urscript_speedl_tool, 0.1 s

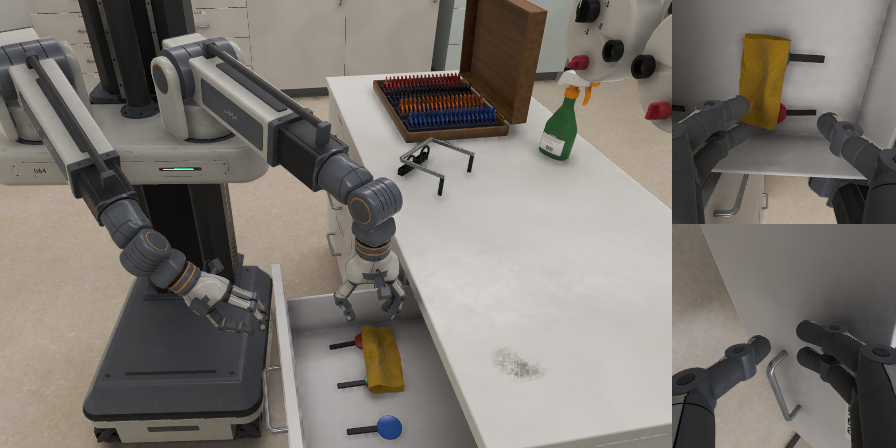R -151 734 654, 71 70 -4, 70 -72 -4, 20, tips 0 -19 145, 12 18 146, -12 18 146. L 69 681 641, 2 100 0, -99 2 -17, 52, tips 0 35 145, 12 -34 146, -12 -34 146. Camera 859, 1 60 80, 100 -1 0

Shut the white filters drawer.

speedl(in_tool([0.016, 0.059, 0.071, -0.14, 0.29, -0.30]), a=5) # right
rq_move(214) # right
set_thumb([0.000, 0.000, 0.000]) # right
set_index([0.000, 0.000, 0.000]) # right
set_middle([0.000, 0.000, 0.000]) # right
speedl(in_tool([-0.004, -0.001, -0.218, 0.00, 0.00, 0.00]), a=5) # left
rq_move(150) # left
set_thumb([0.000, 0.000, 0.000]) # left
set_index([0.000, 0.000, 0.000]) # left
set_middle([0.000, 0.000, 0.000]) # left
